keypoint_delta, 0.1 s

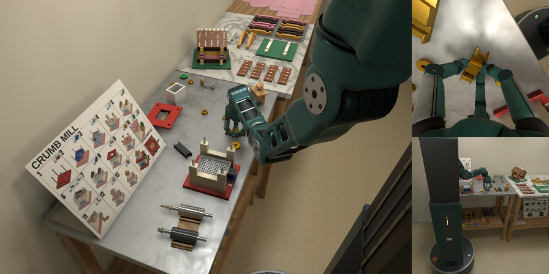R 113 823 884, 0 100 1, -10 1 -100, 15, tips 0 -34 152, 5 3 153, -6 4 152. Base. Camera 1700, 0 69 72, 100 0 0

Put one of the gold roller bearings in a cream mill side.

R500492500500500505500500496t500514496i482490488m516491489 B500500500
